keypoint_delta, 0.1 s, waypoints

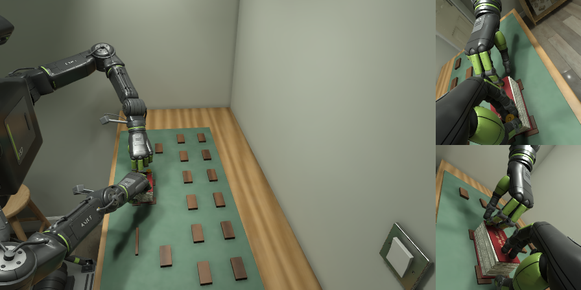R -222 703 790, 15 89 44, 28 -46 84, 33, tips 15 22 124, 24 71 125, 6 71 125, -10 40 66, -21 39 59. L -246 692 896, -1 100 0, -33 -1 95, 4, tips 22 -37 123, 24 -56 124, 6 -57 124, -10 -41 58, -22 -41 53. Base. Camera 1587, 3 53 84, 100 -6 0

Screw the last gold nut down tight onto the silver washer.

R501504500498499500498505493t500500500m499498500r500500499l500500500 L500500500504501496499501503t491477489i497511495m500511495r500499498l500500499 B499500500
